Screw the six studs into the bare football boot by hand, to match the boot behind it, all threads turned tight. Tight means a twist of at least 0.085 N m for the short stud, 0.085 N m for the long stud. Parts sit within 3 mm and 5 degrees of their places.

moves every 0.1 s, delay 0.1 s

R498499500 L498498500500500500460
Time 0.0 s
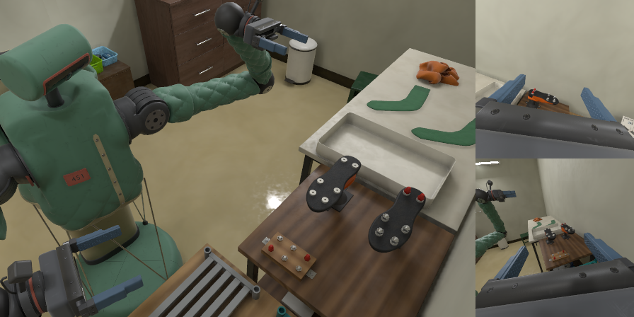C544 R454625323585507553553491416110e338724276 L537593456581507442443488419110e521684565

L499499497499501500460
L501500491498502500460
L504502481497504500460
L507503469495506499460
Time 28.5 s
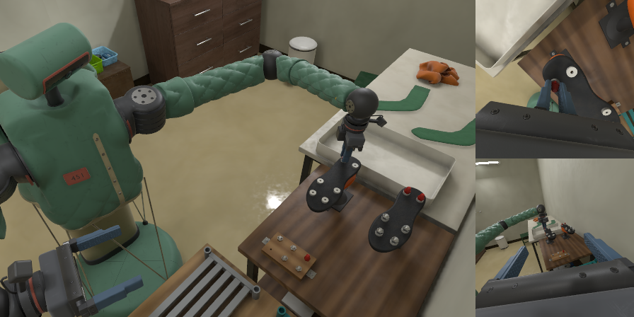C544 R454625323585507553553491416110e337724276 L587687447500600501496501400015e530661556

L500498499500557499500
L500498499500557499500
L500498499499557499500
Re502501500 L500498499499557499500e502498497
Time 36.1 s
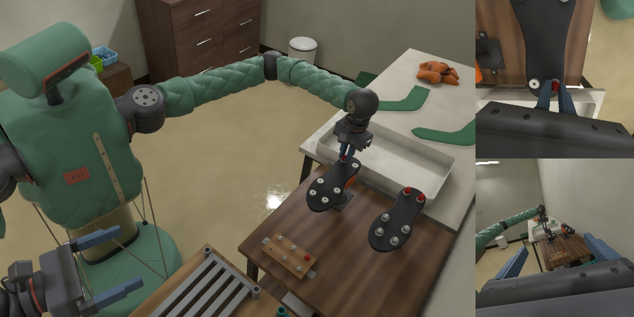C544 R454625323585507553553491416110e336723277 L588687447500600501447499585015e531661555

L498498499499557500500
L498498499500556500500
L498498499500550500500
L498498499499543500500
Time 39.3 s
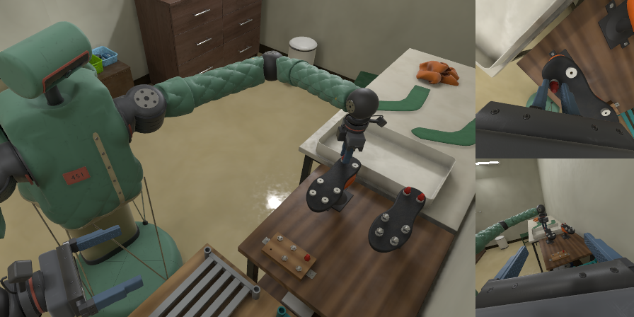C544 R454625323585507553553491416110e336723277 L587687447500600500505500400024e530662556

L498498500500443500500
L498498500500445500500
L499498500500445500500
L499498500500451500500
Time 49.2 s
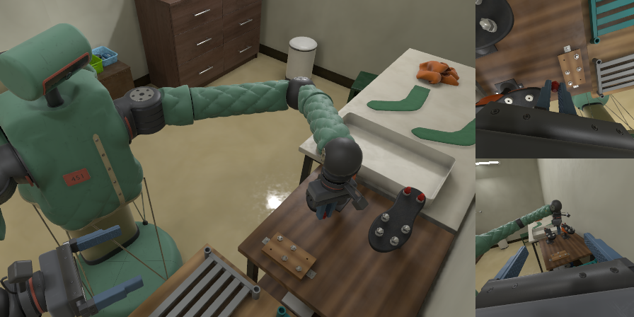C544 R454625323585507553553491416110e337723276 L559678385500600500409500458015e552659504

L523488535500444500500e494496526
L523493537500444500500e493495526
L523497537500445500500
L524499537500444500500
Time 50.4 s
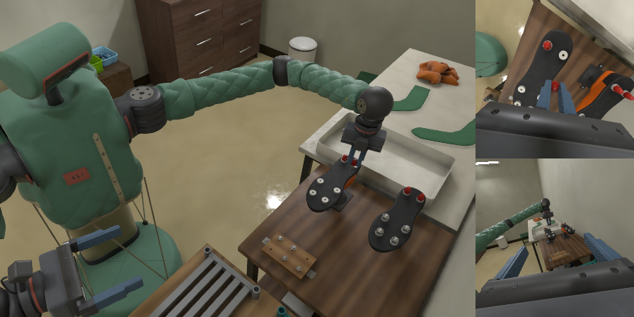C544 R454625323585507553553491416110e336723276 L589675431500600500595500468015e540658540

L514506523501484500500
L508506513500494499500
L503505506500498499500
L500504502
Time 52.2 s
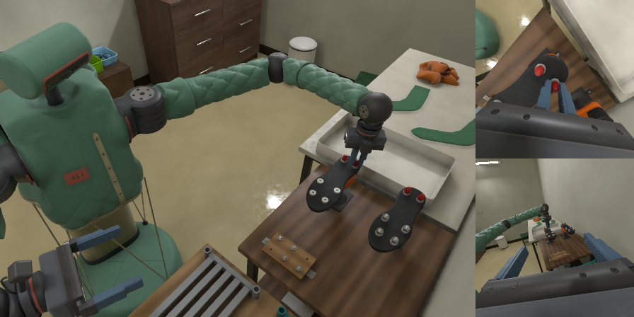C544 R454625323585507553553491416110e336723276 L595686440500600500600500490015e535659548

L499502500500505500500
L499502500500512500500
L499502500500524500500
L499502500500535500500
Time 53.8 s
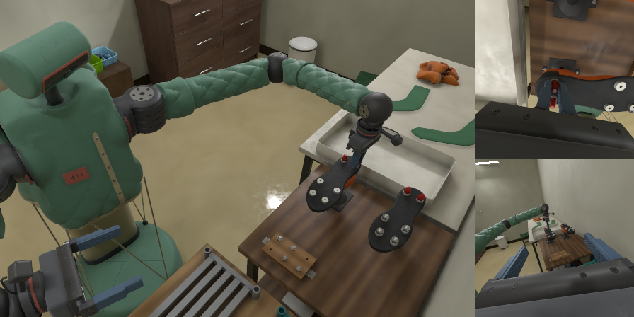C544 R454625323585507553553491416110e336723276 L595686440500600500420500440015e535660548

L499501500500558500500
L499501500500556500500
L499501500500557499500
L499501500500558499500
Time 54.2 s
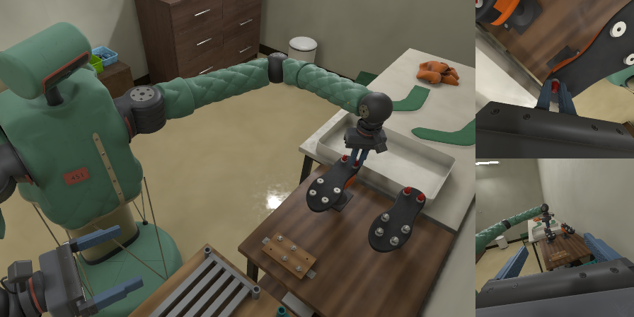C544 R454625323585507553553491416110e336723276 L595686440500600500401500517015e535660548

L499501500500558499500e503500494
L499501500501557500500
L499501500501558500500
L499501500500558500500
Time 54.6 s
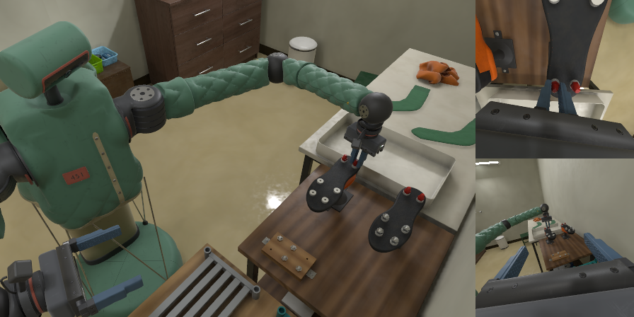C544 R454625323585507553553491416110e336723276 L595686440500600500445500584015e535660548

L499501500500557499500
Re502501500 L499501500500555499500e502499496
L499501500500551500500
L499501500500544500500
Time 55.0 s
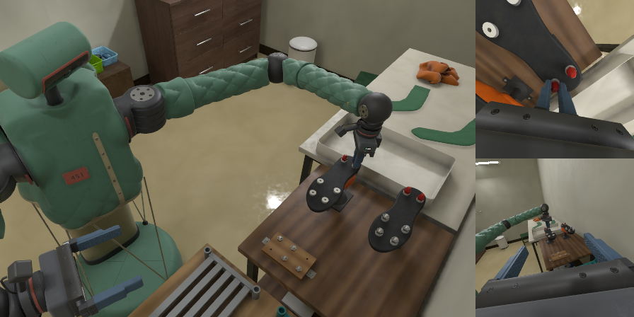C544 R454625323585507553553491416110e336723276 L595686440500600500521500598015e535660548

L499501500500531500500
L499501500500520500500
hold
L499501500500503500500
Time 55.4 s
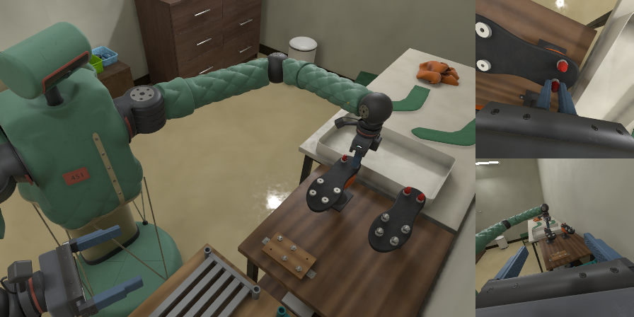C544 R454625323585507553553491416110e336723276 L595686440500600500557500582015e535660548

hold
hold
L499501500500495499510
L499501500500488499509
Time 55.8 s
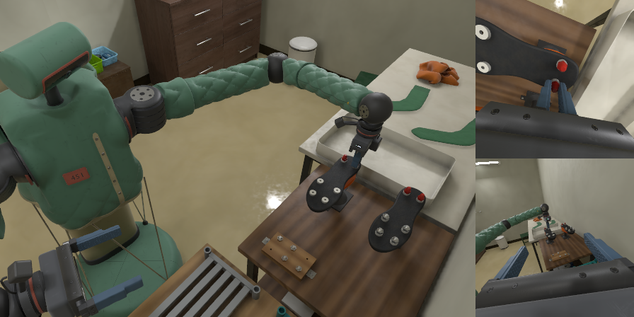C544 R454625323585507553553491416110e336723276 L595686440500600500557500582015e535660548

L499501500500476500500
L499500500500465500500
L499497500500454500500
L498497500500448500500
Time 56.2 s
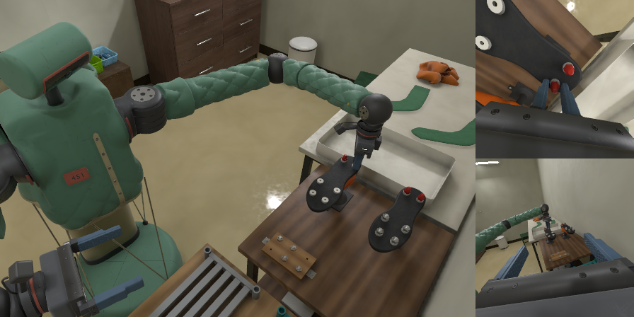C544 R454625323585507553553491416110e336723276 L595687440500600500522500597024e535660548

L498497500500444500500e503499494
Re505504502 L498498500500444500500
L499498500500444500500e503500495
L499499500500442500500
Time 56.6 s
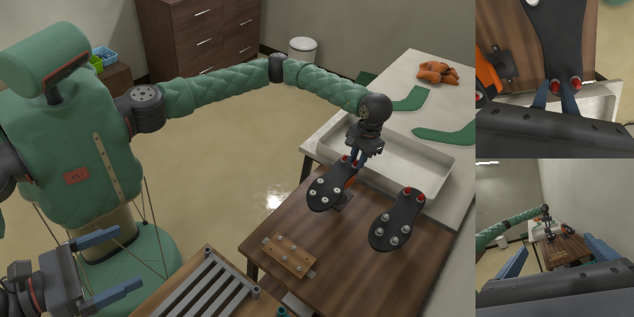C544 R454625323585507553553491416110e336723276 L595687440500600500455500589024e535660548

L499497500499443500500
L498498500500443500500
L498497500500443500500
L499497499500443499500
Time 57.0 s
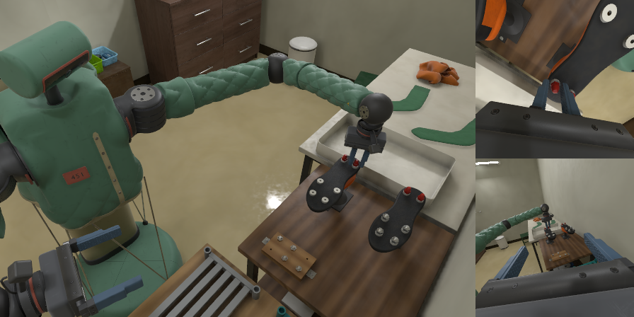C544 R454625323585507553553491416110e336723277 L595687440500600500402500518024e535660548

Re503502500 L499498500500443499500e502498496
L498498500500443500500
L498497501500443500500
L499498500500445500500
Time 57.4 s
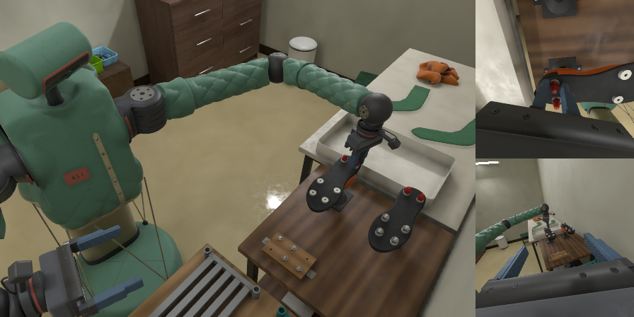C544 R454625323585507553553491416110e336723276 L595686440500600500420500440024e535659548

L499498500500444500500
L499498500500442500500
L498498500500444500500
L498497500500444500500
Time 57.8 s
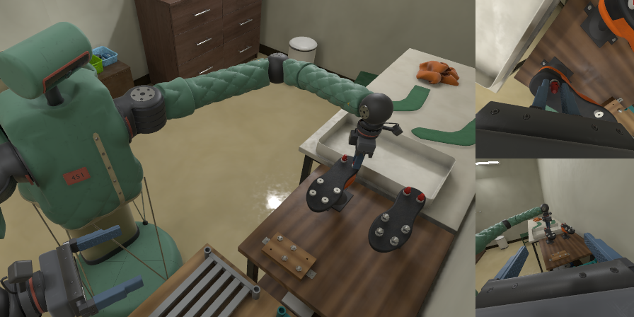C544 R454625323585507553553491416110e336723276 L595686440500600500488500401024e535660548

L498497500500444500500e502499495
L499498500500443500500
L499498500500444499500
L499498501500445500500
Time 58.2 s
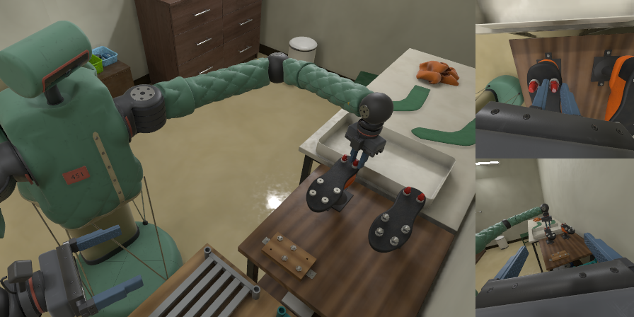C544 R454625323585507553553491416110e336723277 L595686440500600500564500423024e535659548

L499498500500451500500
L499498500500458500483
L498498500500469500500
L498497500500482500500
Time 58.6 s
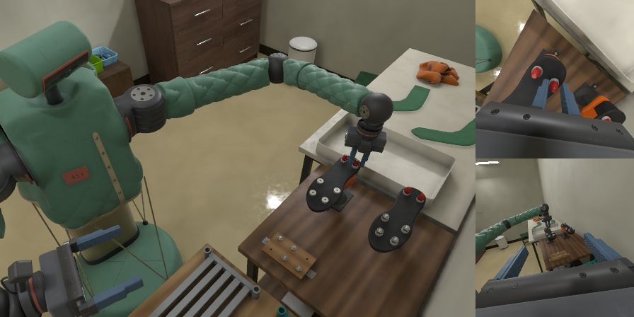C544 R454625323585507553553491416110e336723277 L595686440500600500598500478024e535660548

L498498500500496500500
L499498500500509500500
L499498501500524500500
Re503502500 L499498500500536499500e502498496
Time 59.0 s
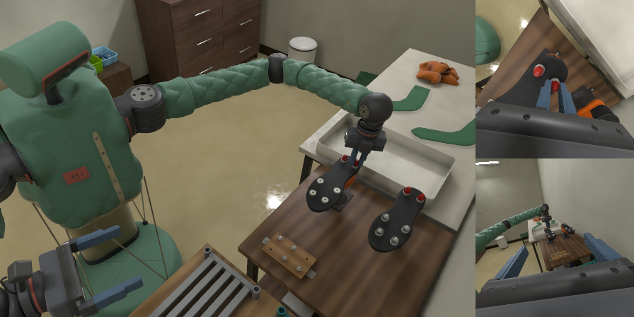C544 R454625323585507553553491416110e336723277 L595686440500600500599500483015e535660548

L500498500500546499500
L500498500500553500500
L500498500500556500500
L500498500500557499500
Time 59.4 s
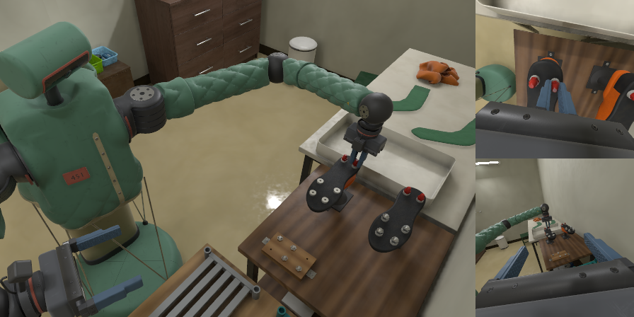C544 R454625323585507553553491416110e336723276 L595686440499600500563501422015e535659548

L500498500500557499500
L500498500499558499500
L500498500499557499500
Re503502501 L500498500500556499500e502498496
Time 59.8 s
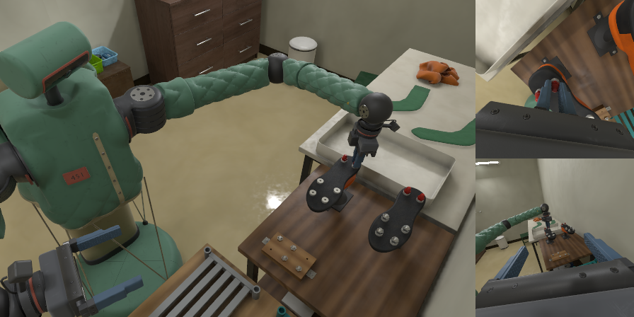C544 R454625323585507553553491416110e336723276 L595686440500600500488500401015e535660548

L500498500500558499500
L500498499500558499500
L500498499500558499500
L500498499499558500500
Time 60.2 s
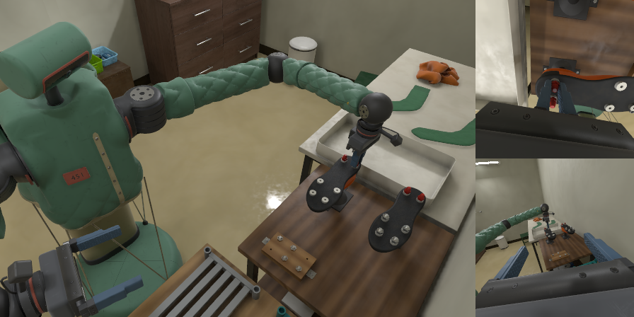C544 R454625323585507553553491416110e336723277 L595686440500600501426500432015e535659548

L500498499499557500500
L500498499500557499500
L499498499500556499500
L499498499499556500500
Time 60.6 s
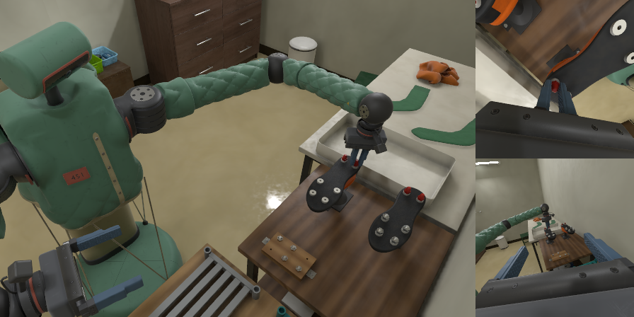C544 R454625323585507553553491416110e336723277 L595686441500600501402500518015e535660548

Re503501501 L499498499499557500500e502498496
L499498499499559500500
L499498499500557499500
L499498499500558499500
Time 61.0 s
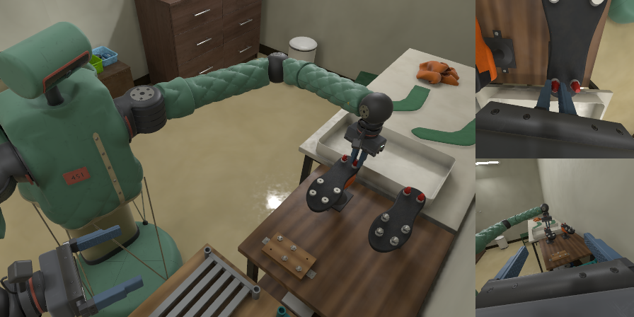C544 R454625323585507553553491416110e336723277 L595686440500600500446500584015e535659548

L499498499500556500500
L499498499500557500500
L499498499500550500500
L499498500499543500500
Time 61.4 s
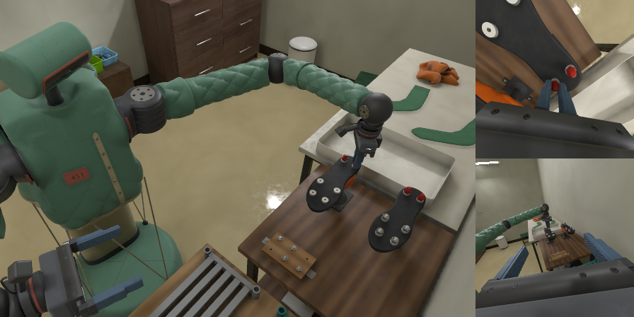C544 R454625323585507553553491416110e336723277 L595686440500600500522500598015e535660548

L499498500499531500500
L499498500500520500500
L499498500500509499500
hold
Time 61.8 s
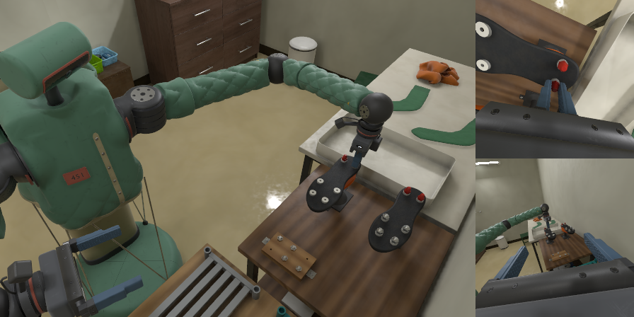C544 R454625323585507553553491416110e336723277 L595686440500600500557500582015e535660548

hold
L499498500500495500510
L499498500500488500509
Re503502501 L499498500500476500500e503498496
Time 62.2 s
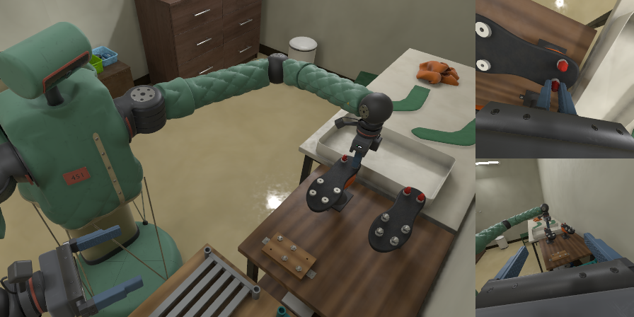C544 R454625323585507553553491416110e336723277 L595686440500600500554500584015e535660548

L499498500500465500500
L498497500500455500500
L498498500500447500500
L498498500500444500500
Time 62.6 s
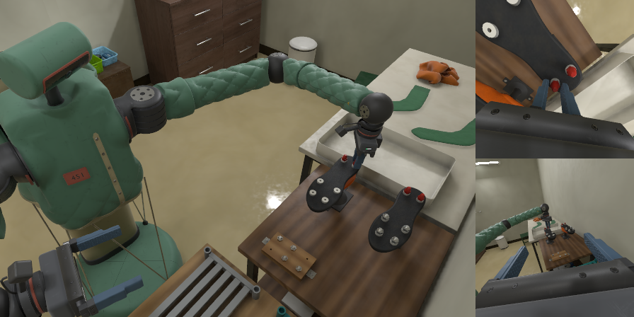C544 R454625323585507553553491416110e337723277 L595686440500600500502500600024e535659548

L499498500500444500500
L499498500500443500500
L499498500500444499500
L498498500500444499500e502499495
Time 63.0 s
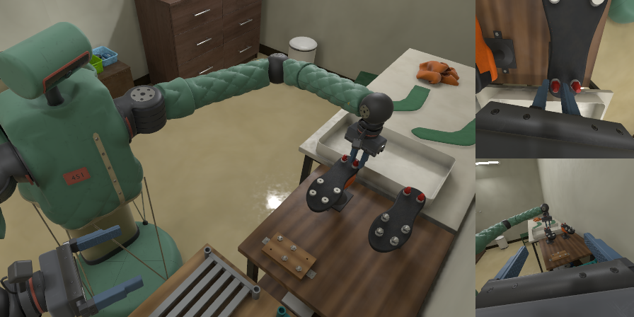C544 R454625323585507553553491416110e337723277 L595686440500600500430500571024e535660548

L498498500500444500500
L498498500499444500500
L499499500500443500500
L499498501500443500500
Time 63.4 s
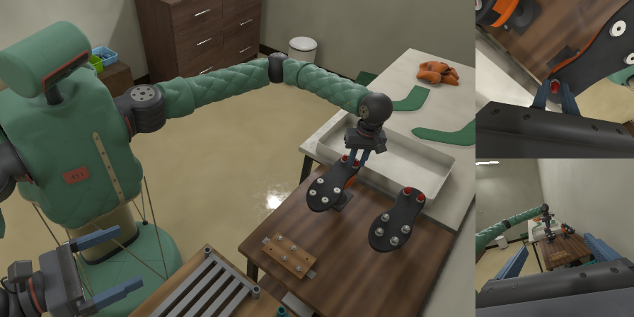C544 R454625323585507553553491416110e336723277 L595686440500600500400500498024e535660548

L499498500500443500500
Re503502500 L498498500500444500500e502498496
L498498500500443500500
L499496500500444499500
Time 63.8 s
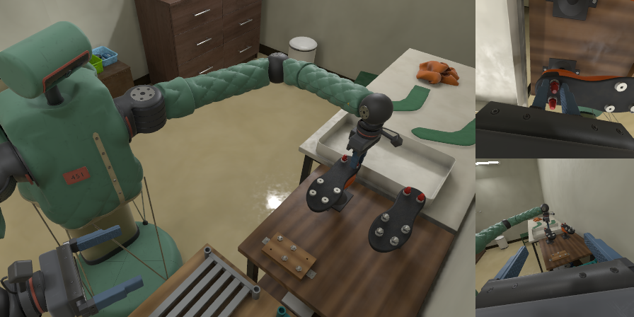C544 R454625323585507553553491416110e336723277 L595687440500600500432500426024e535659548

L499498500500443500500
L499498500500442500500
L498498501500442500500
L498498500500444500500
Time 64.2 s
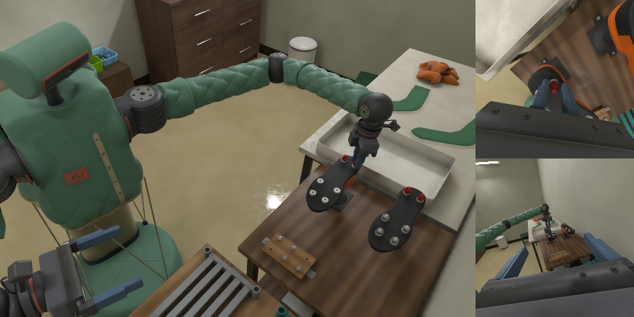C544 R454625323585507553553491416110e336723277 L595686440500600500508500400024e535659548

L499498500500444500500
L499498500500444500500
Re503503501 L499498500500444500500e502498496
L498498500500450500500
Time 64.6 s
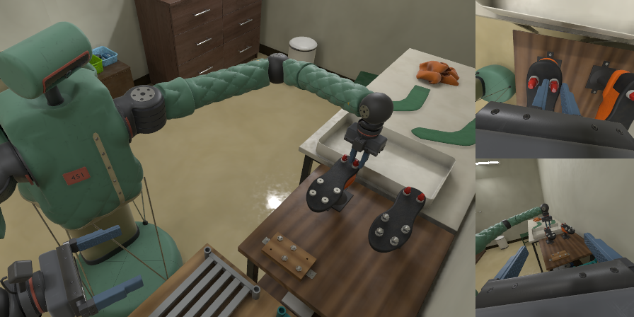C544 R454625323585507553553491416110e336723277 L595686440500600500577500437024e535660548

L498497500500458500483
L498499500500470500500
L499499500500482500500
L500498500500496499500
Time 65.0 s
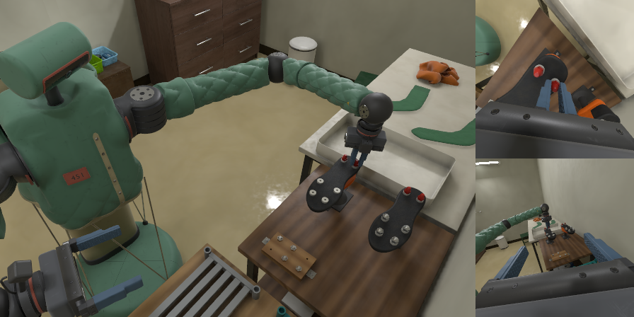C544 R454625323585507553553491416110e337723277 L595686440500600500599500485015e535659548

L499498500500509499500
L499498500500523500500
L499498500500535500500
L500498500500546500500
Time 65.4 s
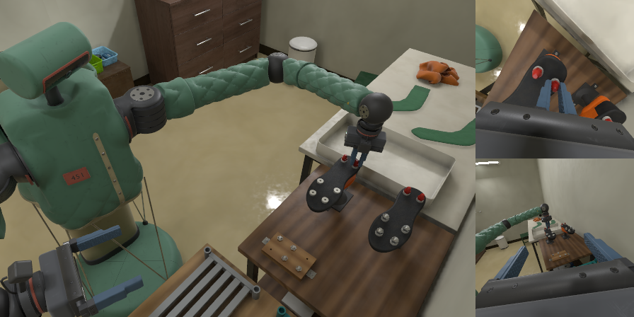C544 R454625323585507553553491416110e337723277 L595686440500600500594501467015e535659548

L500498500500553499500
L500498500500556499500
L500498500499557499500
L500498500499559499500e501499496
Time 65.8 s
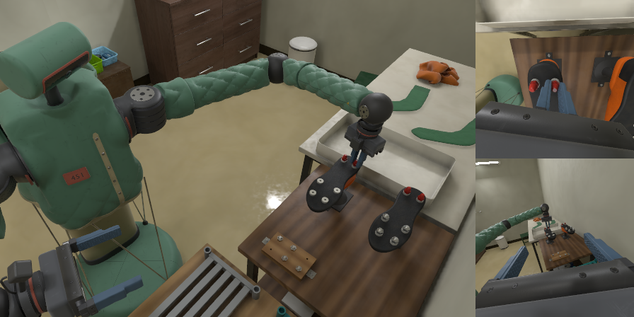C544 R454625323585507553553491416110e337723277 L595686440500600501548501412015e535660548

L500498500500559499500
L500498500500558499500
L500498500500557499500
L500498499500557499500
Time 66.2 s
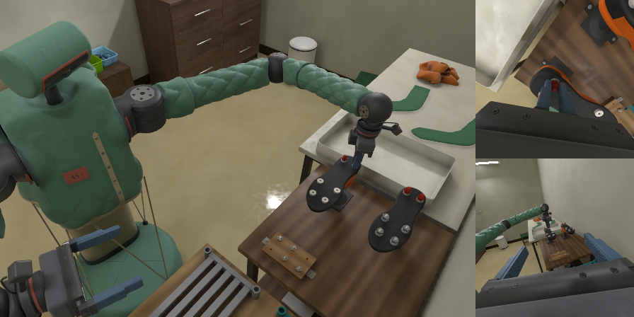C544 R454625323585507553553491416110e336723277 L595686440500600500468500405015e535659548

L500498499500558499500
L500498499499558499500
Re502501500 L500498499499558500500e502498496
L500498499500558500500
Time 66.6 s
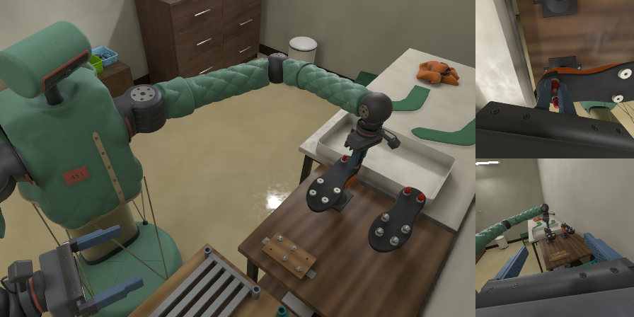C544 R454625323585507553553491416110e337723277 L595686440500600500409500458015e535660548

L500498499500557499500
L499498499499557499500
L499498499499558499500
L499498499500557500500
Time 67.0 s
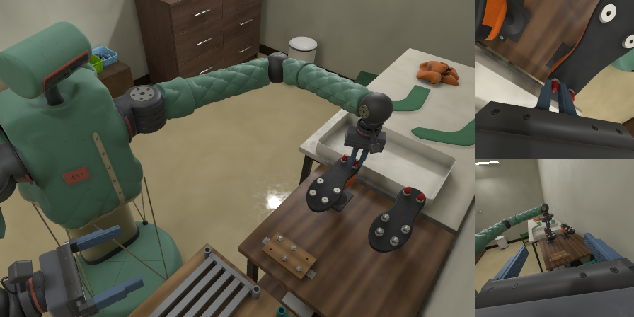C544 R454625323585507553553491416110e336723277 L595686440500600500407500536015e535659548

L499498499500558500500
L499498499499557500500
L499498499499558499500
Re504501501 L499498499500558499500e502498496
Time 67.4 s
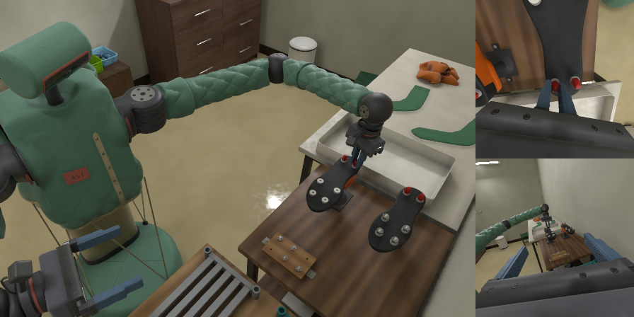C544 R454625323585507553553491416110e336723277 L595686440500600500463500593015e535660548

L499498499500556500500
L499498499500551500500
L499498500500542500500
L499498500500532499500
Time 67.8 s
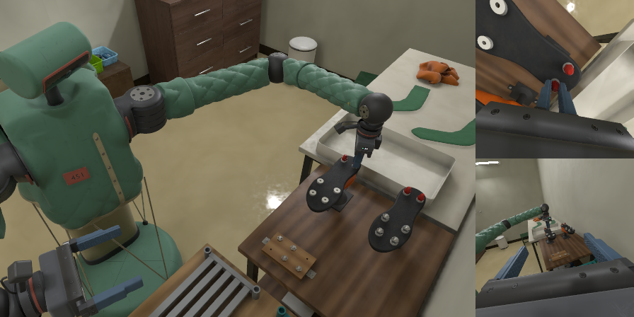C544 R454625323585507553553491416110e336723277 L595686440500600500536500593015e535659548

L499498500500520499500
L499498500500510500500
hold
hold
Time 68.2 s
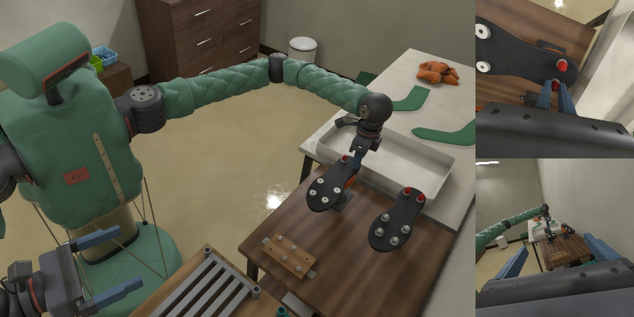C544 R454625323585507553553491416110e336723277 L595686440500600500558500582015e535660548

L499498500500495499510
L499498500500488499509
L499498500499476500500
L499498500499465500500
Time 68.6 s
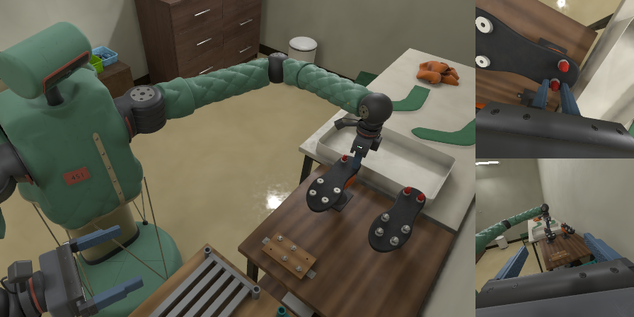C544 R454625323585507553553491416110e337723277 L595686440500600500548500588024e535660548

L498498500500455500500
L498498500500447500500
L498498500500444500500
Re503502501 L499498500500444500500e503498496
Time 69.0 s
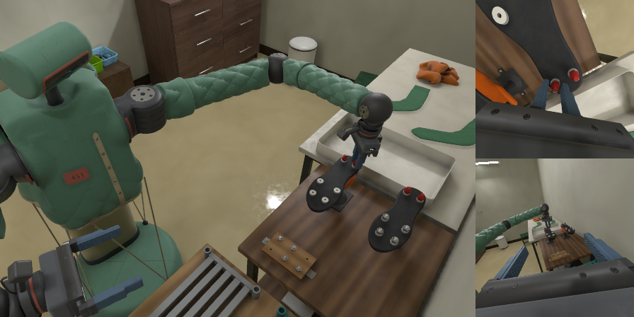C544 R454625323585507553553491416110e336723277 L595686440500600500483500598024e535660548

L499498500500444500500
L499497500500443500500
L498499500500444500500
L498498500500444500500
